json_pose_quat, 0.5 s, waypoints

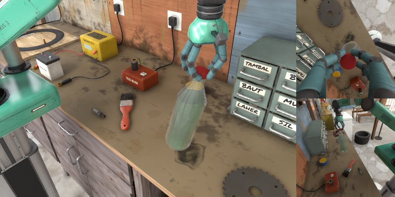R 520 429 308, 0 0 -100, -60 -80 0, 13, tips 19 -7 147, 18 21 147, -18 33 147, -18 -21 147. Camera 817 -86 643, -58 57 -58, 73 68 -6
{"arm": {"position": [0.520, 0.429, 0.308], "rotation": [0.000, 0.949, -0.317, -0.001], "gripper": 0.013, "thumb": [0.019, -0.007, 0.147], "index": [0.018, 0.021, 0.147], "middle": [-0.018, 0.033, 0.147], "ring": [-0.018, -0.021, 0.147]}}

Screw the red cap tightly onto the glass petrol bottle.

{"arm": {"position": [0.521, 0.429, 0.308], "gripper": 0.000, "thumb": [0.018, 0.010, 0.136], "index": [0.018, -0.007, 0.134], "middle": [-0.018, 0.001, 0.137], "ring": [-0.018, 0.008, 0.134]}}
